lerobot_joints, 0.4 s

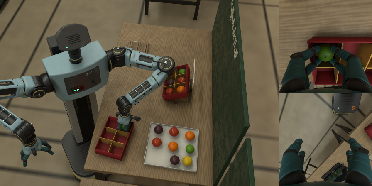R joints -3 119 11 117 -61 83 119, 387 -352 238, 0 0 -100, 0 100 0, 112, tips 19 -66 131, 19 66 131, -19 66 131, -19 -66 131. L joints 98 48 -114 133 -99 73 40, 328 137 49, -1 0 -100, 71 -71 -1, 22, tips 19 19 131, 19 -19 130, -19 -19 131, -19 20 130. Torso joints 698. Base. Camera 1198 -250 1581, -54 30 -79, 47 88 1
{"right_j1.pos": -3.2, "right_j2.pos": 118.8, "right_j3.pos": 10.8, "right_j4.pos": 116.6, "right_j5.pos": -61.1, "right_j6.pos": 83.2, "right_j7.pos": 118.5, "right_grip.pos": 100, "right_thumb_x.pos": 18.6, "right_thumb_y.pos": -65.9, "right_thumb_z.pos": 131.2, "right_index_x.pos": 18.6, "right_index_y.pos": 65.8, "right_index_z.pos": 131.2, "right_middle_x.pos": -18.6, "right_middle_y.pos": 65.8, "right_middle_z.pos": 131.2, "right_ring_x.pos": -18.6, "right_ring_y.pos": -65.7, "right_ring_z.pos": 131.2, "left_j1.pos": 97.7, "left_j2.pos": 48.2, "left_j3.pos": -113.9, "left_j4.pos": 132.7, "left_j5.pos": -98.6, "left_j6.pos": 73.4, "left_j7.pos": 39.7, "left_grip.pos": 19, "left_thumb_x.pos": 18.8, "left_thumb_y.pos": 18.6, "left_thumb_z.pos": 130.6, "left_index_x.pos": 18.6, "left_index_y.pos": -19.2, "left_index_z.pos": 130.2, "left_middle_x.pos": -18.6, "left_middle_y.pos": -18.6, "left_middle_z.pos": 131.0, "left_ring_x.pos": -18.6, "left_ring_y.pos": 19.5, "left_ring_z.pos": 130.5, "t1.pos": 698.1, "forward.pos": 0.0, "left.pos": 0.0, "turn_left.pos": 0.0}

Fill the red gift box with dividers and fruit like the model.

{"right_j1.pos": -3.2, "right_j2.pos": 118.8, "right_j3.pos": 10.8, "right_j4.pos": 116.6, "right_j5.pos": -61.1, "right_j6.pos": 83.2, "right_j7.pos": 118.5, "right_grip.pos": 100, "right_thumb_x.pos": 18.6, "right_thumb_y.pos": -65.8, "right_thumb_z.pos": 131.2, "right_index_x.pos": 18.6, "right_index_y.pos": 65.7, "right_index_z.pos": 131.2, "right_middle_x.pos": -18.6, "right_middle_y.pos": 65.7, "right_middle_z.pos": 131.2, "right_ring_x.pos": -18.6, "right_ring_y.pos": -65.7, "right_ring_z.pos": 131.2, "left_j1.pos": 97.7, "left_j2.pos": 48.3, "left_j3.pos": -113.9, "left_j4.pos": 132.8, "left_j5.pos": -98.6, "left_j6.pos": 73.4, "left_j7.pos": 39.7, "left_grip.pos": 23, "left_thumb_x.pos": 18.8, "left_thumb_y.pos": 20.2, "left_thumb_z.pos": 130.5, "left_index_x.pos": 18.6, "left_index_y.pos": -20.8, "left_index_z.pos": 130.2, "left_middle_x.pos": -18.6, "left_middle_y.pos": -20.2, "left_middle_z.pos": 130.9, "left_ring_x.pos": -18.6, "left_ring_y.pos": 21.1, "left_ring_z.pos": 130.5, "t1.pos": 698.2, "forward.pos": 0.1, "left.pos": 0.0, "turn_left.pos": 0.0}
